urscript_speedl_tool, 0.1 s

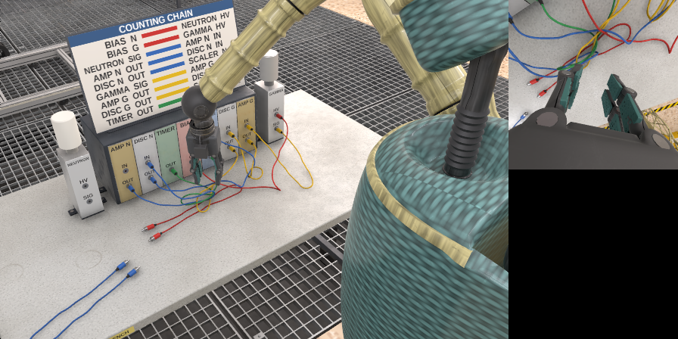R -147 823 1111, 2 100 7, 99 -1 -12, 45. Camera 961, -2 59 81, 100 3 0

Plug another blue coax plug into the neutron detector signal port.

speedl(in_tool([-0.266, -0.159, 0.024, -0.04, 0.00, 0.66]), a=5)
rq_move(153)
